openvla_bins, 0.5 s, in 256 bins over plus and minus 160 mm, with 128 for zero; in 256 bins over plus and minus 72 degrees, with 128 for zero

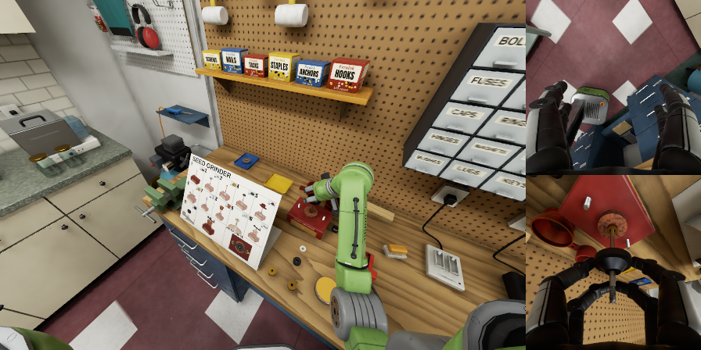R 199 76 698, -14 26 96, -97 17 -19, 45, tips 19 -31 147, 18 31 146, -18 7 140, -18 -7 140. L -673 385 391, 0 75 66, -19 -65 73, 126, tips 18 74 147, 18 -74 147, -18 -74 147, -18 74 147. Base. Head -2 42. Camera 685, 0 -75 -66

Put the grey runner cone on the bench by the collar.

128 91 95 128 132 131 61 128 128 128 128 128 128 128 128 128 128 128 128 128 128 128 128 128 128 255 128 128 128 128 128 128 128 128 128 128 128 128 128 128 128 128 128
